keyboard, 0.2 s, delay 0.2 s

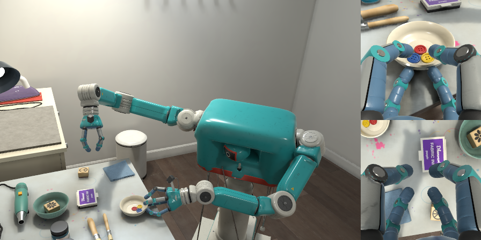R -301 615 1025, 13 87 -48, -84 35 41, 30, tips 0 -22 123, 22 0 123, 0 22 123, -22 0 123. L -80 773 911, -96 27 -3, -21 -68 70, 31, tips 0 22 123, 22 0 123, 0 -22 123, -22 0 123. Camera 807, 2 42 91, 100 -5 0

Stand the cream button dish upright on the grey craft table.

L> a11 f1 s1 x1
